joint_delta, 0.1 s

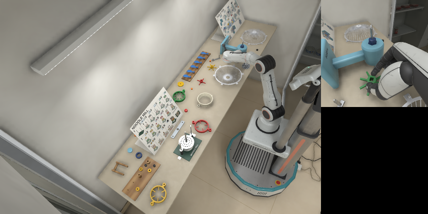R joints 34 23 101 -79 56 140, 539 -515 49, 44 -41 -80, -69 -72 0, 10, tips 22 42 176, 22 86 178, 9 62 91, -14 59 81, -31 59 73. Torso joints 407. Base. Camera 104 1074 1527, 41 -45 -80, -85 -50 -16

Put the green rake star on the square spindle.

R467438542512527477490t500504499i500496499m500501500r499502499l500500501 B500500500
